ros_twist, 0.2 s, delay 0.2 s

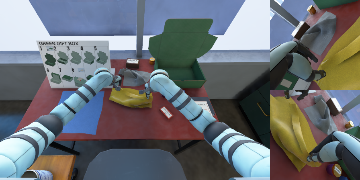R 453 -72 889, -25 0 -97, 95 18 -25, 0, tips 13 34 106, 14 46 106, 5 38 53. L 545 103 857, -5 0 -100, -93 36 4, 15, tips 13 -20 105, 13 -59 105, 5 -37 63. Base. Head 0 52. Camera 88 0 1464, 58 0 -81, 0 -100 0

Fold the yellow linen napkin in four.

right_twist: {linear: {x: 0.000, y: 0.000, z: 0.000}, angular: {x: 0.00, y: 0.00, z: 0.00}}
right_gripper: {position: 0.000}
right_thumb: {thumb_x: 0.000, thumb_y: 0.000, thumb_z: 0.000}
right_index: {index_x: 0.000, index_y: 0.000, index_z: 0.000}
right_middle: {middle_x: 0.000, middle_y: 0.000, middle_z: 0.000}
left_twist: {linear: {x: 0.024, y: -0.016, z: -0.031}, angular: {x: 0.01, y: -0.07, z: -0.02}}
left_gripper: {position: 0.015}
left_thumb: {thumb_x: 0.000, thumb_y: 0.000, thumb_z: 0.000}
left_index: {index_x: 0.000, index_y: 0.000, index_z: 0.000}
left_middle: {middle_x: 0.000, middle_y: 0.000, middle_z: 0.000}
cmd_vel: {linear: {x: 0.000, y: 0.000}, angular: {z: 0.00}}
head: {pan: 0.00, tilt: 0.00}
